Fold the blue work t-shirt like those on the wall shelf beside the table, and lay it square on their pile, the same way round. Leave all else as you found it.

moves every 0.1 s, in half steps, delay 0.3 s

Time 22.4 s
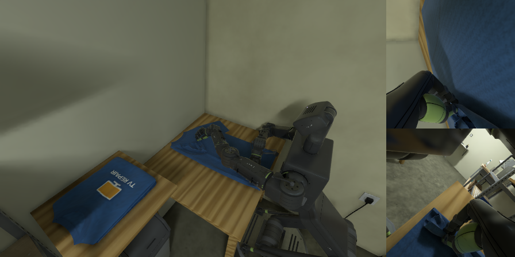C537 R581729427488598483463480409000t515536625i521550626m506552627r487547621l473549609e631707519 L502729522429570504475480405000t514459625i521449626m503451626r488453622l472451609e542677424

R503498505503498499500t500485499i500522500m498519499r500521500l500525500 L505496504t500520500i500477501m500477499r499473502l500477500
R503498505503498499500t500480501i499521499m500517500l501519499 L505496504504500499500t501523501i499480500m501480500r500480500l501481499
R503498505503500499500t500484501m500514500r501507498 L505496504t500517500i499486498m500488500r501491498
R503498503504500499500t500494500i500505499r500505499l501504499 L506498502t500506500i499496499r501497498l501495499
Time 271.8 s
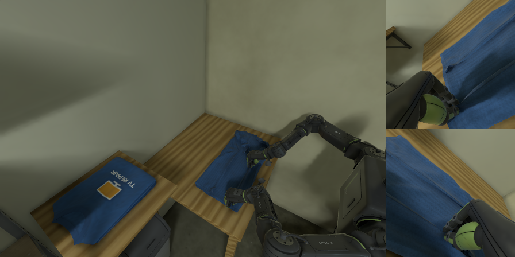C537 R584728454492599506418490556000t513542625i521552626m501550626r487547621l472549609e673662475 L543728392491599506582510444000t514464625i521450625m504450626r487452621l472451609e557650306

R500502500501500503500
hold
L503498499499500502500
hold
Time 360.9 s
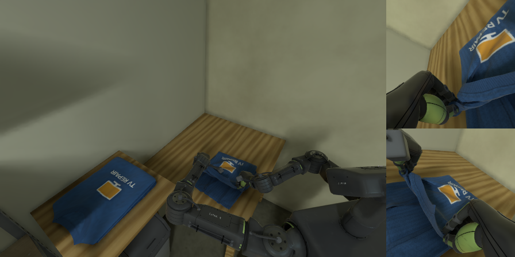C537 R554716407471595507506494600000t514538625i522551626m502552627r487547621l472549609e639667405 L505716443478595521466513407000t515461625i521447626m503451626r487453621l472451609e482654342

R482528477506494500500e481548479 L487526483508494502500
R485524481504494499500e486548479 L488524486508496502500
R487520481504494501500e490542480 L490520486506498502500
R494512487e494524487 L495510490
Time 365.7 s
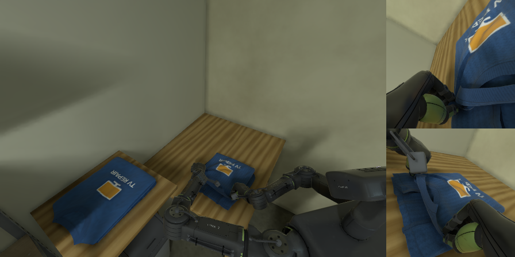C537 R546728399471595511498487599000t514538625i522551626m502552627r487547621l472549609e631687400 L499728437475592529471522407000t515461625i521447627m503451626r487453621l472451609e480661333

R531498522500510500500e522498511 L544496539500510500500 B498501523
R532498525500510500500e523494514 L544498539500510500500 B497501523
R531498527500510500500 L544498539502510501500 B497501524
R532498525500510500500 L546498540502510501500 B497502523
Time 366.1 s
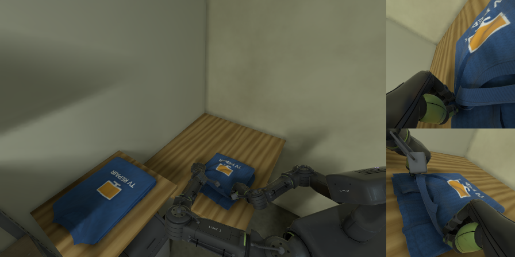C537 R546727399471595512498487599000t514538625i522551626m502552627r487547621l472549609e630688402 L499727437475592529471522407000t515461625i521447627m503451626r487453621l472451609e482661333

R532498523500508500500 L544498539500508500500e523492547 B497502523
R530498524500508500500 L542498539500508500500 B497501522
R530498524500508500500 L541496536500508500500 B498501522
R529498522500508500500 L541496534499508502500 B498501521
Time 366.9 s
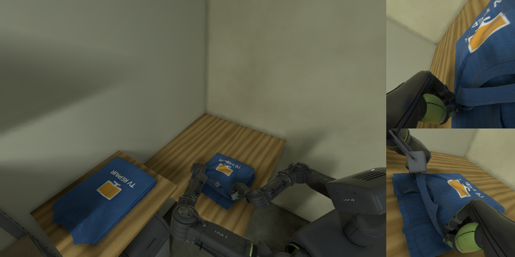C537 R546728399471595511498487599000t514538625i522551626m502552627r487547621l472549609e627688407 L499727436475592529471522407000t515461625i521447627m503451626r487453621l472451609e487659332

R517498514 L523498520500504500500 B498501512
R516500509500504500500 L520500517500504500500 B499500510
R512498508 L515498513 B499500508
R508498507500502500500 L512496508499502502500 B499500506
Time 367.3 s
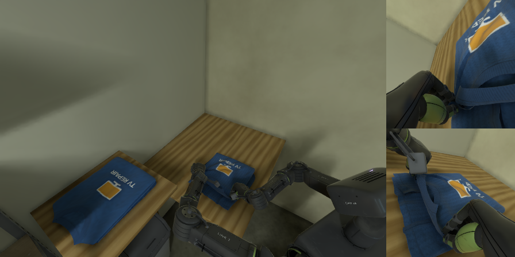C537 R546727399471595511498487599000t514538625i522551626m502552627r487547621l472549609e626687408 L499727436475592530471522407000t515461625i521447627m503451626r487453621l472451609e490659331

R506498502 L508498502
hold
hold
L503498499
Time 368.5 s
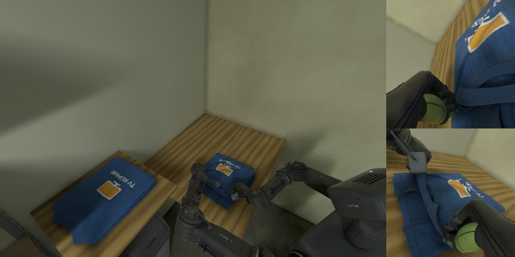C537 R546728399471595511497487599000t514538625i522551626m502552627r487547621l472549609e625688409 L499728436475592530471522407000t515461625i521447627m503451626r487453621l472451609e491659331

R502500488t501489500i499514501m501515499r500516501l500520500 L499500489t500512499i500487499m501485500r500477502l499482501
R502500488497496497500t501485500i499517500m501514499r500517500l500518500 L500500487494494498500t499516500i500485498m501483499r500484500l501482499
R500498487494492494500t501482501i500517499m501513499r501510499l501510499 L500498485490488497500t500518501i500485498m500486499r501492499
R496496486494490494500t500492500i500508499m501506500r501507499l501506499 L500496485490486497500t500509500i500492499r500496499l501493499
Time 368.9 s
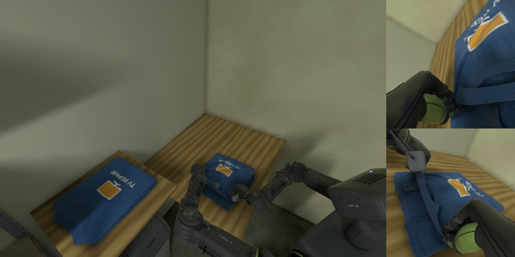C537 R546728397471595511497487599000t514539624i521553626m503555626r487555622l471555610e624688408 L498728435475592529471522407000t515460624i521444627m504446626r487446622l471444610e490659330

R492496487496490494500t500498500 L501496484494484498500t500502500i500498500m500497500l501497500
R490498486496490492500i500499500 L500496481496482499500m500500501
R488498484496490492500t500501500 L496498480497480497500
R485496481496488492500 L497496478497478497500
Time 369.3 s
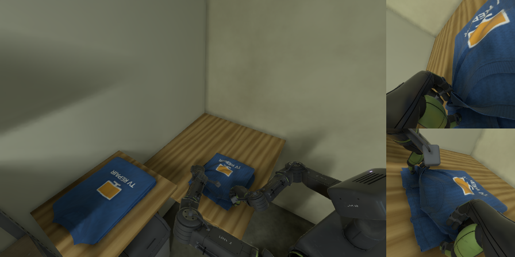C537 R546728394475597506491491599032t515523624i521570625m504570625r488568621l472570609e624688408 L497728431475594522479517404032t515477624i521429625m504430624r488432622l472429609e490658329

R484496478496486492500 L495498475495476496500t500496500r500504500l500504500
R483498475496486492500 L495496471495474496500t501491498i500503499m500502499
R481498473496484494500e481490494 L491498468496474494500t501487497i500505499m500503499r500504500l500504500
R481498473496482494500e483488494 L491498468496474494500t500503501i500500501m500501500r500497500l500497500
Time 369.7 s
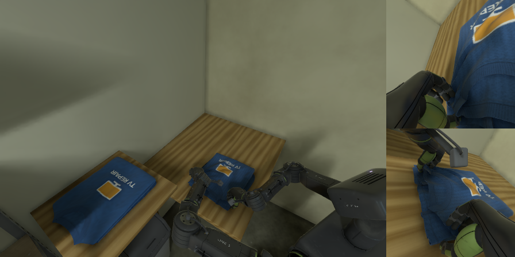C537 R542728390480598501482495598031t515524624i521569625m504570625r488570621l472572609e620687407 L496728427474595515495515401031t515476624i521430625m504430625r487430622l473428609e489659326

R484498478497484495500 L492496472497474495500m500499501
R490498486498490499500 L497496484499484497500t499509502
Lm500499500
R503498499500500500500
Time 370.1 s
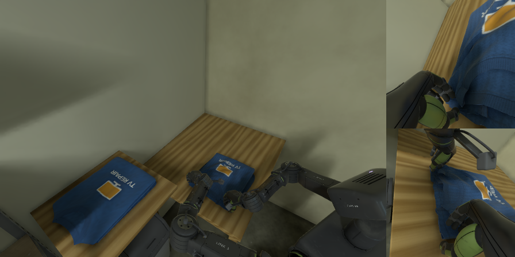C537 R538728384485599496470500595031t515524624i521569625m504570625r488570621l472572609e616685405 L494728420476597507516511402022t516469623i521432625m504432625r487432622l473430609e487660323

hold
hold
hold
hold
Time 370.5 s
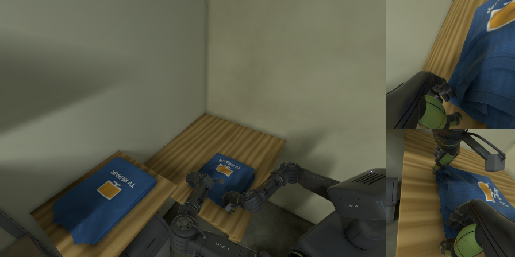C537 R537728383486599495467500594031t515524624i521569625m504570625r488570621l472572609e615685405 L494728418477597506520511403030t515476624i521431626m504431625r487430622l473428609e487660323

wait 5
R499492496501492498500t500495500i500505500m500505500r500505500l500505500 L499492491500492500500t500505500i500495500m500495500r500495500l500495500
R495486490501482496500 L497486484499484497500
R494478487501480496500 L497478484499482497500
R495474490503482499500 L499472489499484496500
R497472501504480499500 L503468499502484494500
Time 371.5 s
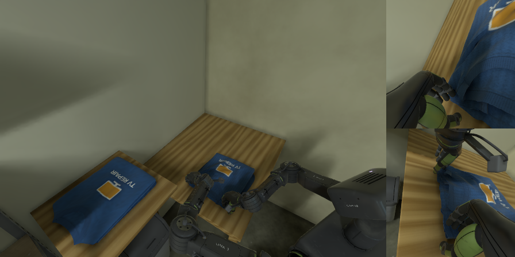C537 R537727382487599495463500593035t515522624i521572625m504572625r488572621l472575609e615684405 L493728417477597504524510403034t515478624i521428626m504428625r487427622l473426610e487660322

R503470511505478497500 L503468509502482492500e508484515
R506468521505480497500 L504466520501484490500
R508468528505482497500e521470519 L504464527501484490500
R509468532505482497500e527468521 L505468535501478490500
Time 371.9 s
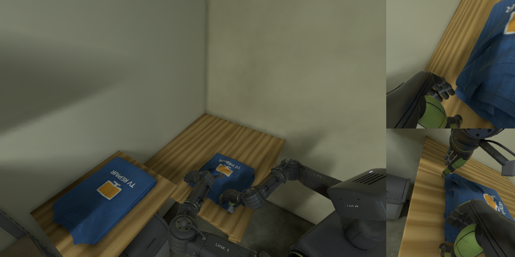C537 R535722382490599496450499586040t515519624i521574625m504575625r488574621l472577609e615681406 L493722416480598502537510407039t515480624i521426626m504426625r487425622l473423609e486658322

R507472530504484499500 L505474537501474490500
R506482519 L505484523502484494500
R504492506502498501500 L504492508501494498500
L503496499
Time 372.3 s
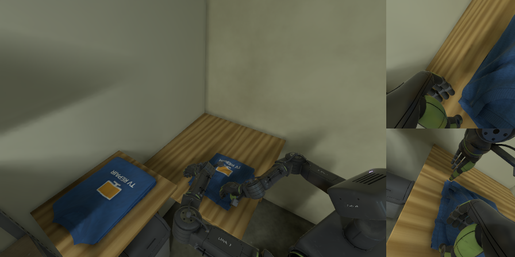C537 R537716388493600498438497578040t515519624i521574625m504575625r488575621l472577609e620675410 L493716423488599501551507414039t515480624i521426626m504426625r487425622l473423609e489654327

R501498496500500500500
R503500499t500497500i500503500m500503500r500503500l500503500 L503500499t500503500i500497500m500497500r500497500l500497500
R507508504502496501500 L500508506499494497500
R514518509504492501500 L500518513498486493500
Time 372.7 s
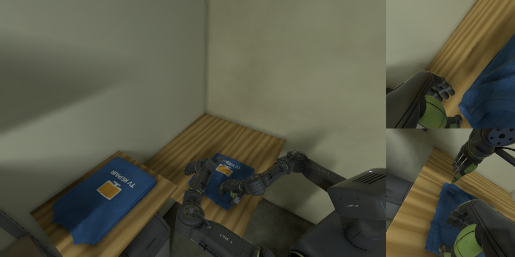C537 R537714390493600499436496577040t515519624i521574625m504575625r488575621l472577609e622673412 L494714425490600500556506417039t515480624i521426626m504426625r487425622l473423609e492654331

R518526510504490501500 L501524517497482491500
R520528511506490500500 L501528517495480488500
R520530511506488500500 L498530518495478488500
R520532511506486502500 L496532520495476488500
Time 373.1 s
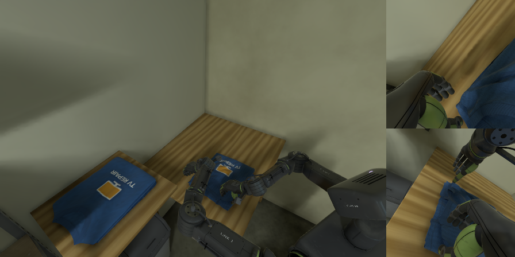C537 R538717391492600500433495574046t515517624i521577625m504578625r488577621l472580609e624674412 L493717427494600499561503421045t515483624i521423626m504423625r487422622l472420609e493655333

R520532511506488502500 L498530520495476488500
R518530510506490502500 L499528516497480489500
R513524506504494501500e516506503 L501524509498488493500
R506518502 L502518501
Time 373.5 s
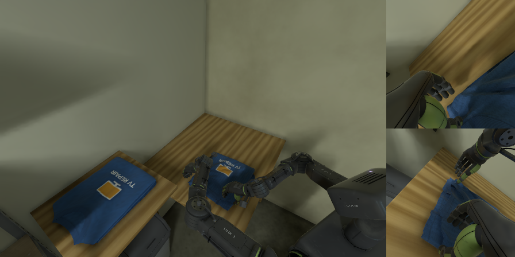C537 R542725394492600504426491567046t515516624i521577625m504578625r488577621l472580609e630678414 L493725431504600495574493433045t515483624i521423626m504423625r487422622l472420609e498660340

R501512498 L501512498
R501510498 L499508497
R501506498 L501506498
R503504499 L503504499
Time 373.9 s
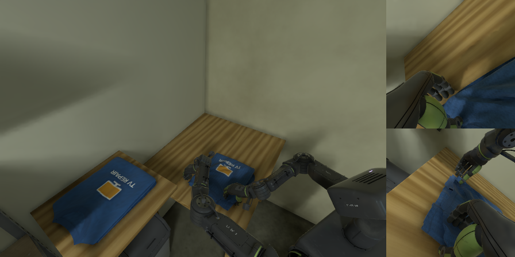C537 R544730395491599506424490564046t515516624i521577625m504578625r488577621l472580609e634680415 L493730433509599494578489439045t515483624i521423626m504423625r487422622l472420609e503664345

Lt500501500
hold
Rm500499500
hold
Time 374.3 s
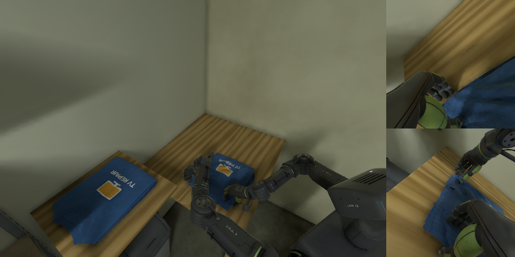C537 R544731395491599506424489564046t515517624i521577625m504578625r488577621l472580609e634681414 L493731433509599494578489439045t515483624i521423626m504423625r487422622l472420609e503665345

R500500500t500505500i500495500m500495500r500496500l500494500 Lt500495500i500505500m500505500r500506500l500504500
R501502504502494501500m500495500 L503502497i500506500
R500502506504488501500i500495500m500495500r500496500l500494500 L506502496499500497500t500495500m500505500r500506500l500504500
R502502507504484501500t500504500i500495500m500495500r500496500l500494500 L506504494497500497500t500495500i500506500m500505500r500506500l500504500
R501504509504484501500t499504500i500495500m500495500r500496500l500494500 L506504494i500506500m500505500r500506500l500504500
R499504508504484501500i500495500m500495500r500496500l500495500 L506504494497502497500t500496500i500506500m500505500r500506500l500504500
R499504508504486501500t499504500i500495500m500495500r500496500l501495500 L506504494t500495500i500506500m500505500r500506500l500505500
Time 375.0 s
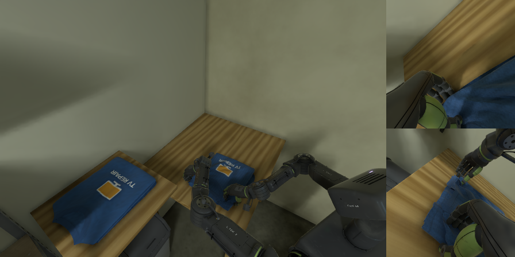C537 R544731395490599506421488561038t516520624i521573625m504573625r488574621l472574609e635681415 L493731433509599494578489439038t515481624i521428626m504428625r487428622l472424609e503665345

R499504508503492503500t499504500i500494500m500495500r500496500l501495500 L506504494497500497500t500495500i500506500m500505500r500506500l500505500
R498504506503498503500t498504500i500494500m500495500r500496500l500495500 L506504494497500497500t500495500i500506500m500505500r500506500l500505500
R497504503503500503500t498504500i500494500m500495500r500496500l500496500 L506502494497500497500t500495500i500507500m500505500r500506500l500506500
R496504505503500503500t499505500i500494500m500495500r500496500l500496500 L506502494497500497500t500495500i500507500m500505500r500506500l500506500
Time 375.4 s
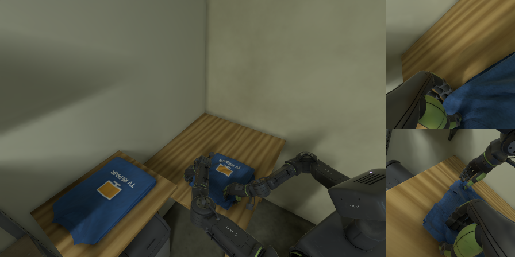C537 R543731397489599507415486551030t517523624i521568626m504567625r488569621l472567609e638679416 L494731432511599493578487438027t515476624i521434626m504433625r487435622l472429609e503665344

R496504505503500503500t499505500i500493500m500495500r500496500l500495500 L506502494497500497500t500495500i500507500m500506500r500506499l500506500
R497506503503500503500t499506500i500493500m500495500r500496500 L506502494497500497500t500495500i500508499m500506500r500506499l500506500
R497506503503500503500t499506500i500492499m500495500r500496500l500495500 L506502494t500494500i500508499m500506500r500506500l500506500
R497506503503500503500t500507500i500492499m500495500r500496500l500495500 L506502494499500497500t500493499i500508498m500506499r500505500l500506500
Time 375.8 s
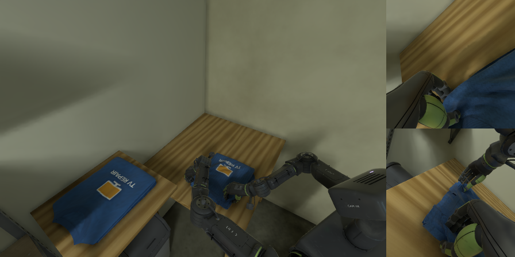C537 R542731398486599509415484549021t516526625i521561626m504561625r488564621l472562609e639680416 L495731431514599491577484439015t515471625i521441626m504439626r487442622l472436610e503665344

R495506503503500505500t500507500i500492499m500494500r500496500l500495500 L506502494497500497500t500497499i500508498m500506499r501506500l500506500
Rt500509499i500492498m500494499r500496500l500495500 L506504496497500497500i500504499m500507499l501506500
R497506501t500508499m500494499r500496500l500495500 L505504497l501506500
Rt500505498i500497499m500494499r500496500 Lt500491498i499505498m500502499
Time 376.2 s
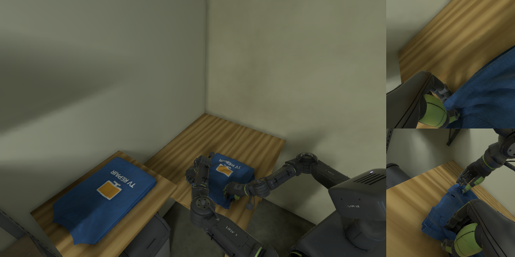C537 R541731399484598511415481549011t515529625i521555626m504556626r488559621l472556609e639680415 L496731430515598489577481439008t515469625i521446626m504445626r487449622l472444610e502665344

R500508500t500512497i499496498m500498499r500492500 L503502497t501479494i498511496m501504497
Rt502524493i498490496m500496497 Lt503468488i498517493m501507495
Rt503534487i498485493m500493496 Lt503466486i498519492m501509495
Rt504537485i498483492m501492496
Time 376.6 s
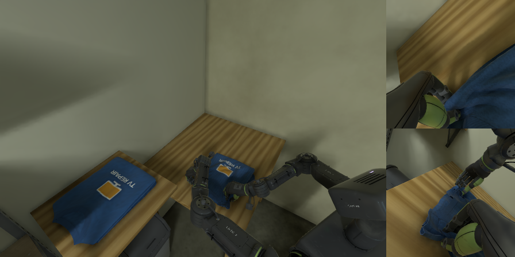C537 R541731399483598511415479549005t515530626i521549625m504551626r488554621l472550609e639681415 L497731430517598488577479440006t515470625i522448626m504449626r488453622l473451610e503665344

Rm501492496 Lt504467486
Lt504466486i499519492
Ri497481491
Rt503536484 Lm501510495
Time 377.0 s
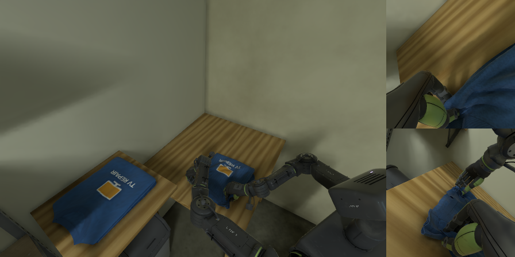C537 R541731399483598511415479549003t515532625i521550626m504551625r488549622l472549609e639681415 L497731430517598488577479440003t515468625i520449626m504449625r488452622l473452610e503665344

Rm500491495
hold
hold
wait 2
R502498501e499494502 L502496501
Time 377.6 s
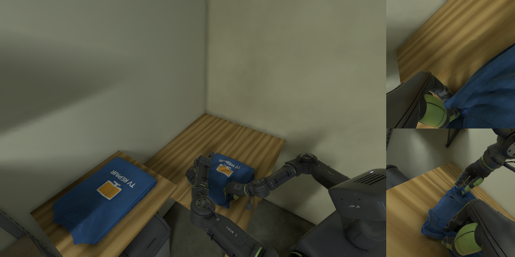C537 R541731399483598511415479549003t515532625i521550626m503551625r488549622l472549609e639681415 L497731429517598488577479440003t516467625i522449626m506449626r488452622l473452610e503665344

R504492501e499488502 L504488501e499488502
R503484503 L506480502503500503500
R505474504 L506472502t503466485
R506466502 L506468500503500503500
R506464502 L508462502503500505500
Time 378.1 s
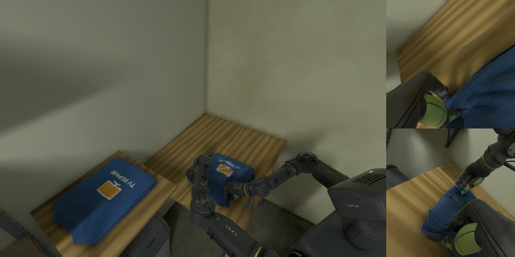C537 R541730399483598511415480549003t515532625i521550626m503551625r488549622l472549609e639680416 L497730430517598488577480440003t516467625i522449626m506449626r488452622l473452610e503664345

R505464504 L508462502503500505500
R505464504 L507464504
R505466504 L505466504501500503500
R506470502 L506470502501502503500
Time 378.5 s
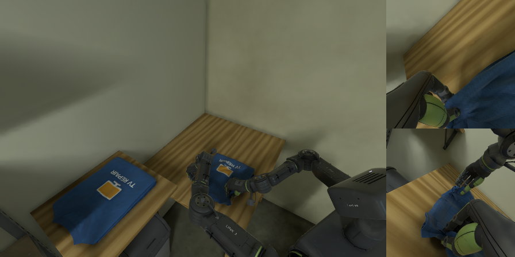C537 R542724400483598511415479549003t515532625i521550626m503551625r488549622l472549609e640676417 L498723431514599490578483439003t516467625i522449626m506449626r488452622l473452610e502661344

R504482499 L504480501501502503500
L503492499
hold
hold
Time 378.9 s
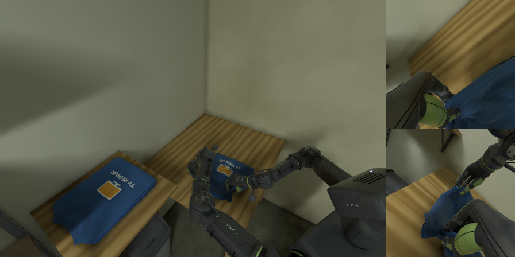C537 R542718401483598511415479549003t515532625i521550626m503551625r488549622l472549609e641673418 L499718432512599491578485439003t516467625i522449626m506449626r488452622l473452610e502658344

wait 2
R501498498 L501498498
L499498497
hold
R501498498
hold
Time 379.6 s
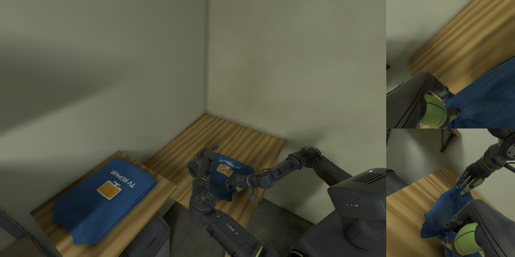C537 R542717401483598511415479549003t515532625i521550626m503551625r488549622l472549609e641672418 L499717432512599491578486439003t516467625i522449626m506449626r488452622l473452610e502657344

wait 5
R501494498e499488502 L503494499
R501486498e497482501 L503484499e503484503
R501472498e500474500 L501470498e501470503
R503458499e500462500 L501456498e501460503
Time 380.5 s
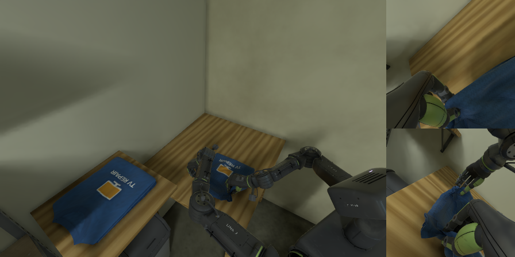C537 R542717401483598511415479549003t515532625i521550626m503551625r488549622l472549609e641672418 L498717432512599491578486439003t516467625i522449626m506449626r488452622l473452610e502657344

R503446499e500454500 L501446498e502456501
R503450499e500456500 L503450499e501458503
R501452498e498456499 L503452499e501458503
R501454498e498456499 L501454498e501458503
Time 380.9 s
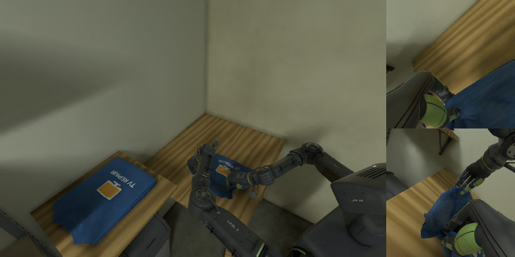C537 R542710401483598511415479549003t515532625i521550626m503551625r488549622l472549609e641666418 L498710432512599492578486439003t516467625i522449626m506449626r488452622l473452610e502651344

R503452499e500454500 L501452498e501456503
R503454499e500456500 L501452498e501456503
R503454499e500456500 L503452499e501456503
R501454498e498456499 L503452497e501458503
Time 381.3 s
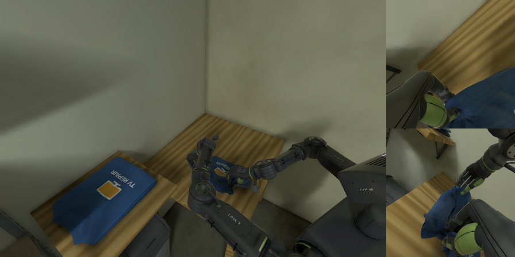C537 R542700401483598511415479549003t515532625i521550626m503551625r488549622l472549609e641656418 L498700432512599492578486438003t516467625i522449626m506449626r488452622l473452610e502641344

R501454498e498456499 L503456497e501458503
R503464499e500462500 L501466498e503462503
R503478499e500476500 L501478498e503476503
hold
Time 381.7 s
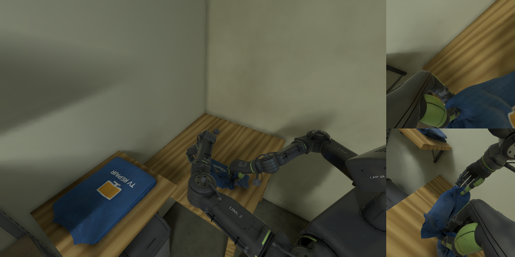C537 R542690401483598511415479549003t515532625i521550626m503551625r488549622l472549609e641646418 L498689432512599492578486439003t516467625i522449626m506449626r488452622l473452610e502631344

hold
hold
hold
hold
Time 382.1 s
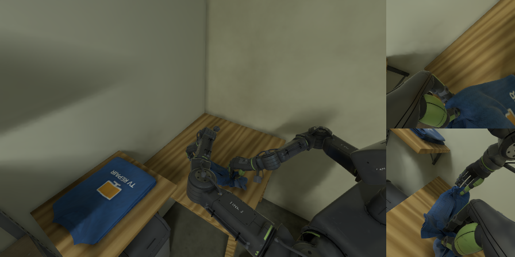C537 R542686402483598511415479549003t515532625i521550626m503551625r488549622l472549609e641640418 L498686432512599491578486438003t516467625i522449626m506449626r488452622l473452610e502626344

hold
L503496499
hold
R504490501501500503500 L504488501
R504476506501500504500 L504474506
R506466508501500504500 L505464510
R505462510502500507500 L505462510
